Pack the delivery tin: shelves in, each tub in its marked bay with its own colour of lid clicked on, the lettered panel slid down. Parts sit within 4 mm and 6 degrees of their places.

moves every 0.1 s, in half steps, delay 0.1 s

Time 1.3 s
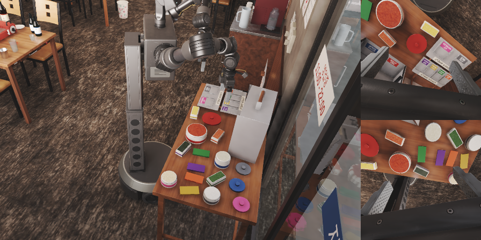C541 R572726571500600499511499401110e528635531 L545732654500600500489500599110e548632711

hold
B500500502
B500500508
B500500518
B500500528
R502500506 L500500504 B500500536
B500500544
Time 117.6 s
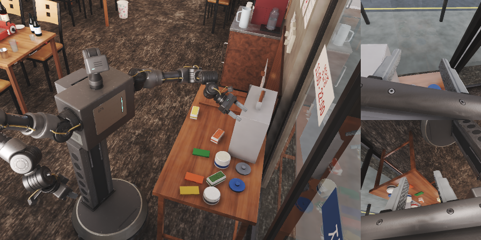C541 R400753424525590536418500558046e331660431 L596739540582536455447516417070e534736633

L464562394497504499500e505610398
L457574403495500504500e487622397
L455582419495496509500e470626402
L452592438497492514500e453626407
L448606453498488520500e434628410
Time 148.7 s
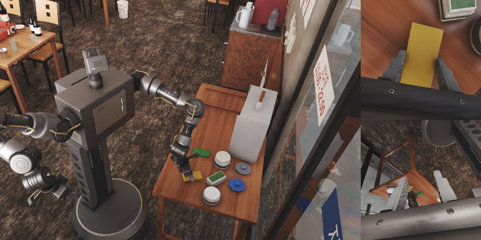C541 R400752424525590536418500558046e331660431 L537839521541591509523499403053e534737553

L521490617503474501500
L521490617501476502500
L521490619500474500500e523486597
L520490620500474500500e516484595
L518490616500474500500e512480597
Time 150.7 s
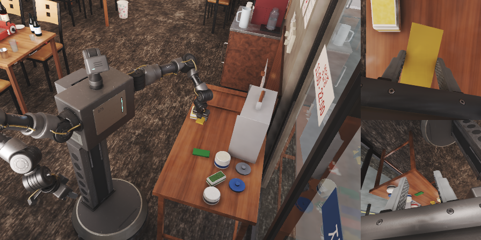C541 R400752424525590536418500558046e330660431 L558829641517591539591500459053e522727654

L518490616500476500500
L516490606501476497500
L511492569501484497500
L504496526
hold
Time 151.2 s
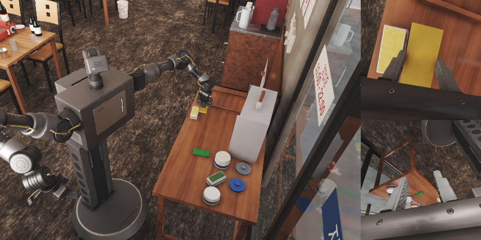C541 R400752424525590536418500558046e330660431 L563827668509591541598500478053e514727662

hold
hold
hold
L474512500505500507500
L447522498507500512500
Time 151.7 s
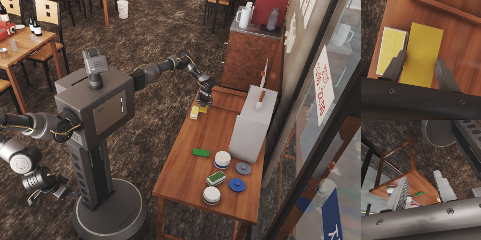C541 R400752424525590536418500558046e331660431 L563827668510591541598500478053e514727662

L434528497510500513500
L437526500509498511500
L457528505506498508500
L478526509
L490518513
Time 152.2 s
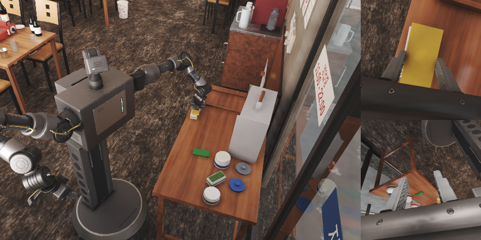C541 R400752424525590536418500558046e331660431 L549833668501588548597510479053e515729661

L492508512
L493504509496500495500
L495506504492500490500
L497510503490500487500
L498514501490502487500
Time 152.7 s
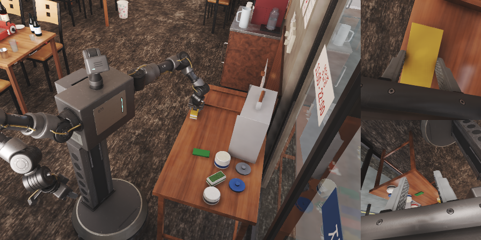C541 R400752424525590536418500558046e331660431 L547836671503589546598507479053e512729663

hold
L502504499497500497500
hold
hold
L500514500
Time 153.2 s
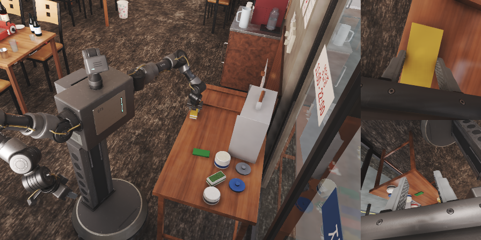C541 R400753424525590536418500558046e331660431 L547838671509591541598500479053e508729667

L500524500
L500536500
L501544502
hold
L507512506498500501500
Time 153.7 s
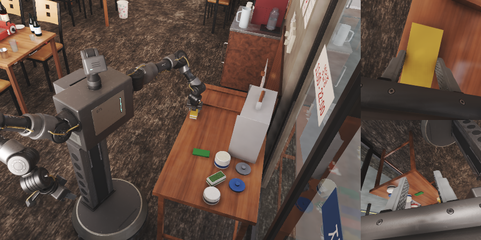C541 R399753423526590536418500558046e331660431 L547838671510590543598499479053e510729665

L508512508498500501500
hold
hold
hold
hold
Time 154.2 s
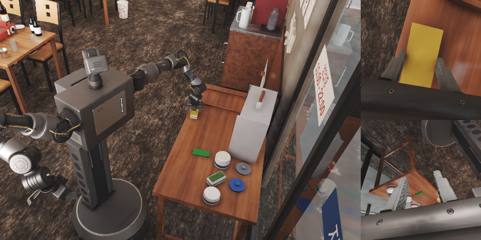C541 R399753424525590536418500558046e330660431 L548838671510590543598499479053e510729666

L503510501
L503508503
L503506501
L501504502
hold
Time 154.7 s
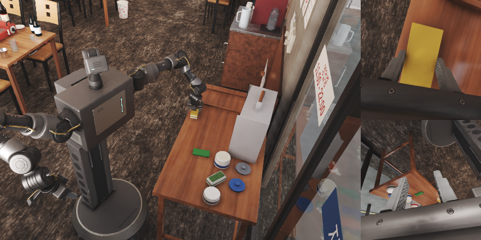C541 R400753424525590536418500558046e330660431 L548838672510590543598500479053e510729666

L500504500498500501500
L497506497496500502500
L496506495494500502500
hold
hold
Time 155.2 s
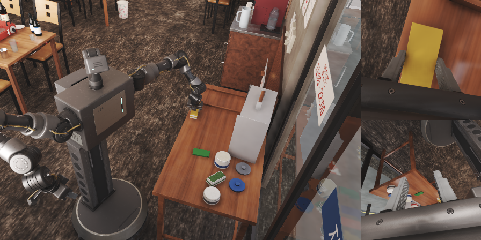C541 R400752424525590536418500558046e330660431 L548838671510590543598500479053e509729666

L499504498
hold
hold
L499504498496500502517
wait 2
L500500500
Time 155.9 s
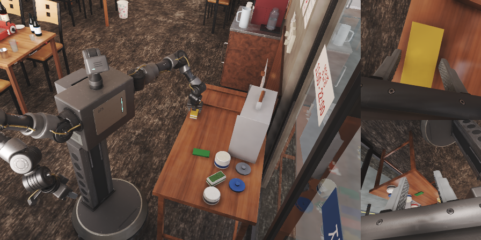C541 R400752424525590536418500558046e330660431 L547839671509590542598500478070e509729666

L500496500
L499482498
L499470498502500499500
L498470496508500499500
L497478493514500498497
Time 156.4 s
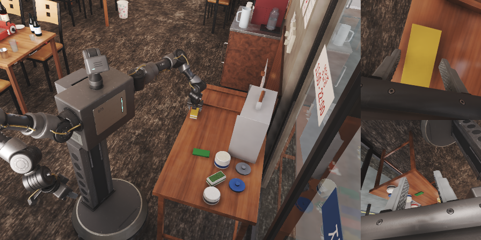C541 R400752424525590536418500558046e330660431 L547835671509590542598500479070e507728668

L498490486523500497500
L499498481530500494500
L498502479534500494500
L496502480534500494500
L495502478534500492500
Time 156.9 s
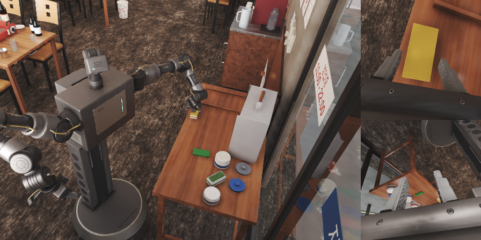C541 R400752424525590536418500558046e330660431 L547833667513578562598501479067e517731659

L496500480532500493500
L498500486522500495500
Le519510468
hold
hold
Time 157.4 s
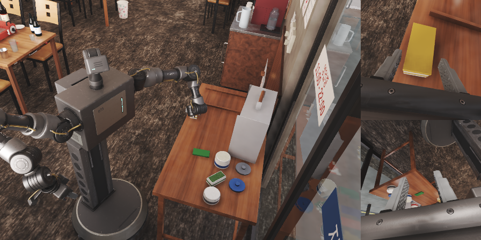C541 R400752424525590536418500558046e331660431 L546833663517564575598500478067e529738642

L499528509
L502552514
L502554514
L502536510
L500518506
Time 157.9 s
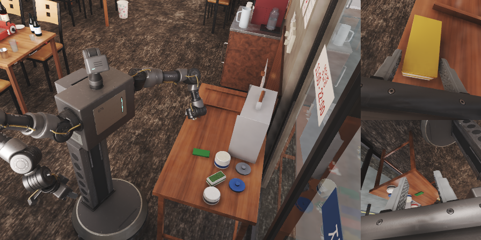C541 R400752424525590536418500558046e331659431 L546841666516564575598500479067e529742640

hold
hold
L499498498500500500460
L500500500500500500460
L500500500500500500460
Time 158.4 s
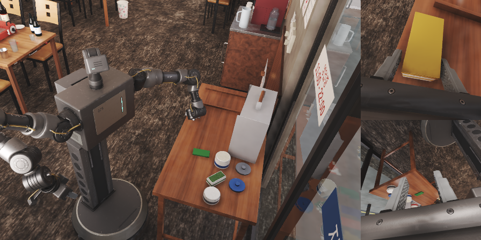C541 R400752424525590536418500558046e331659431 L546843666516564575598500479067e529743639

L500500500500498500460
L500500500500498500490
L500500500500500500490
L500500500500500500490
hold
hold
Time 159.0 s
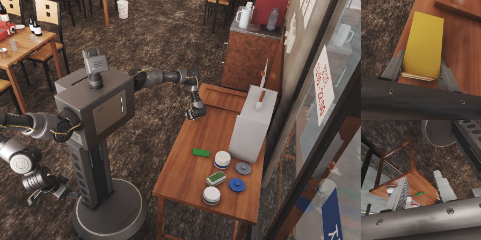C541 R400752424525590536418500558046e331659431 L546843666516564575598500479054e529743639

hold
hold
L503476497500504500500
L508454492500510500500
L518444482500522500500
L527446471500532500500
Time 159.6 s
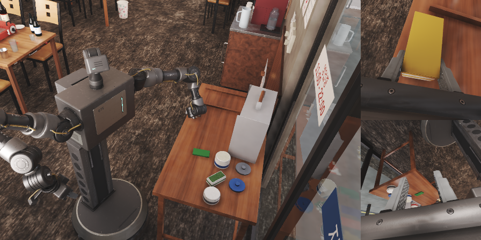C541 R400752424525590536418500558046e331659431 L547837665519565574597500474054e528740642

L535448464502538499500e494468518
L536450461502538499500
L536450461502540499500
L534448462500540500500
L534448462499540498500
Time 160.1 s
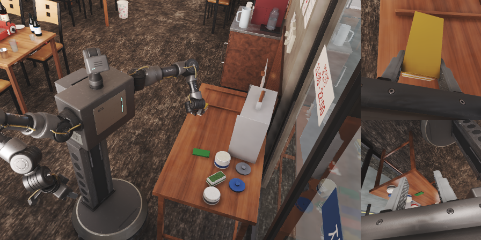C541 R400753424525590536418500558046e331659431 L556824656543564563582501443054e525732648

R498500501 L534450462499538498500
L534452462500540500500
L533452460500540500500
L531450461500540500500
L532450458499540498500
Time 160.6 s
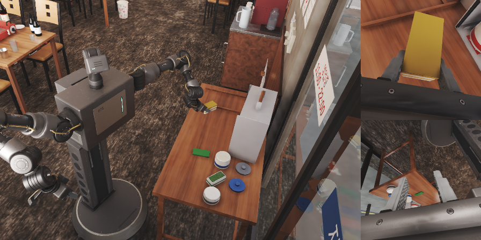C541 R400753424525590536418500558046e331659431 L564813646560565546560500420054e514727662

L532452456499540498500
L534454456499540498500
L535454453499540498500
L536454450499540498500
L536456450499542498500
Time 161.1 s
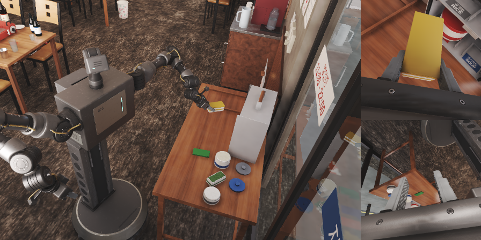C541 R400753424525590536418500558046e331659431 L573800634574565520526500403054e496727675

L536458450499542498500
L534458451500540500500
L534458451500540500500
L532460452500540500500
L530460453497540499500
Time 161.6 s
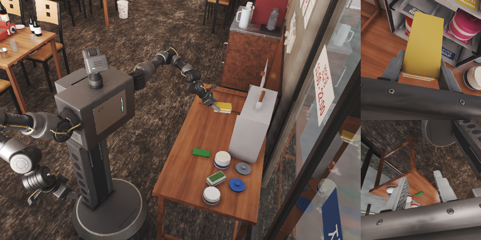C541 R400753424525590536418500558046e331659431 L582789622576565492490501401054e492727677

L530460453497540499500
L527462456499536498500
L518476471500522500500
L506490489500508500500
hold
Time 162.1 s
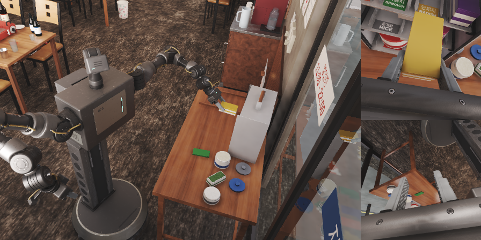C541 R400753424525590536418500558046e331659431 L588781612571565471462500407054e495726676

hold
hold
hold
L524502490
L548504480501502502500
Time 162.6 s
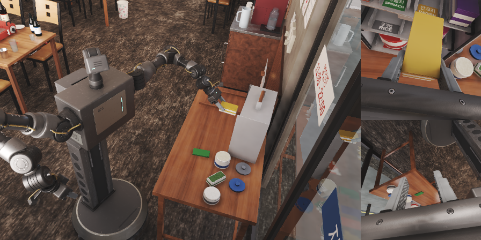C541 R400753424525590536418500558046e331659431 L588781612571565471462500407054e495726676

L565504473
L569504473500500500500
L571500473
L566500472
L566498472
